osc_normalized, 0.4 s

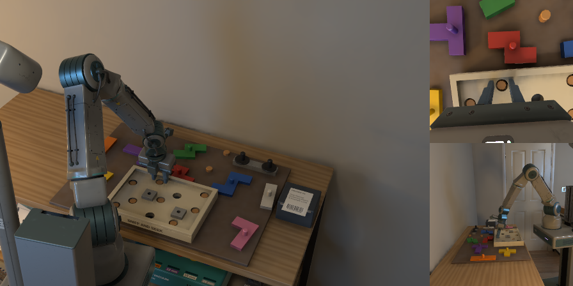R 519 -41 58, 26 -3 -97, -15 -99 -1, 32. Base. Camera -980 -472 1363, 79 14 -59, 21 -98 6

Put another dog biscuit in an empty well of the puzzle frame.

[0.018, -0.007, 0.056, 0.000, 0.000, 0.000, 0.32, 0.000, 0.000, 0.000]
